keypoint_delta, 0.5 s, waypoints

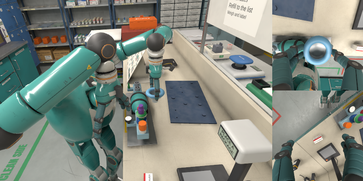R -91 369 408, 0 100 0, 51 0 86, 126, tips 0 -75 146, 12 74 147, -12 74 147. L 70 441 667, 1 100 1, 4 1 -100, 70, tips 0 46 146, 12 -41 146, -12 -42 146. Base. Camera 694, -2 54 84, 100 5 0

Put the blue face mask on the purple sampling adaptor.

R500500500 L435479479500501516497501486t500488499i500509499m500508499
